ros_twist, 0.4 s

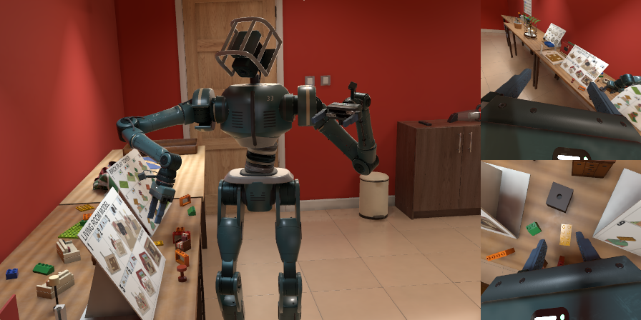R 452 -334 106, 22 -29 -93, -79 -61 0, 57. L 417 281 433, 80 -56 -22, -57 -82 3, 110. Base. Camera 2034 174 672, -97 -12 -22, -11 99 -4

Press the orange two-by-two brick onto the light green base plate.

right_twist: {linear: {x: -0.184, y: 0.122, z: -0.046}, angular: {x: 0.08, y: 0.05, z: -0.64}}
right_gripper: {position: 0.057}
left_twist: {linear: {x: 0.000, y: 0.000, z: 0.000}, angular: {x: 0.00, y: 0.00, z: 0.00}}
left_gripper: {position: 0.110}
cmd_vel: {linear: {x: 0.000, y: 0.000}, angular: {z: 0.000}}
